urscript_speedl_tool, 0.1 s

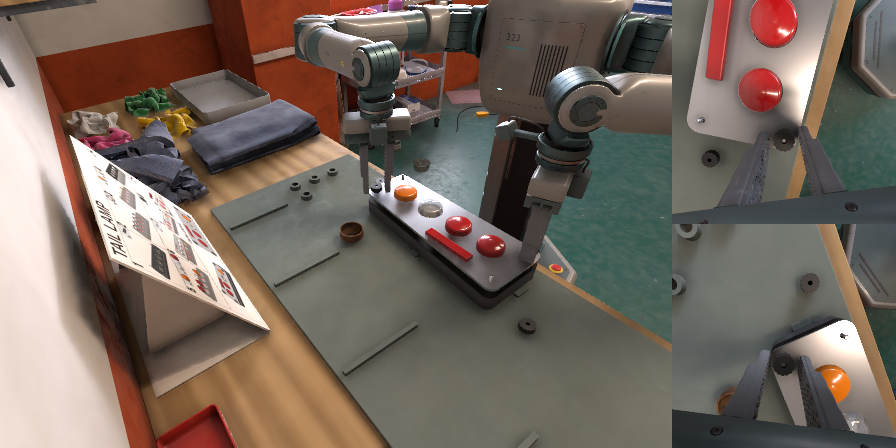R 58 471 722, 0 100 0, 100 0 3, 36. L 306 469 500, 0 100 0, 56 0 83, 36. Base. Camera 546, -4 62 78, 100 7 0

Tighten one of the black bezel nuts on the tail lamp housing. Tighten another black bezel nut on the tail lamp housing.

speedl(in_tool([0.000, 0.000, 0.000, 0.00, 0.00, 0.00]), a=5) # right
rq_move(183) # right
speedl(in_tool([0.000, 0.000, 0.000, 0.00, 0.00, 0.00]), a=5) # left
rq_move(183) # left
set_base([0.000, 0.000, 0.00])
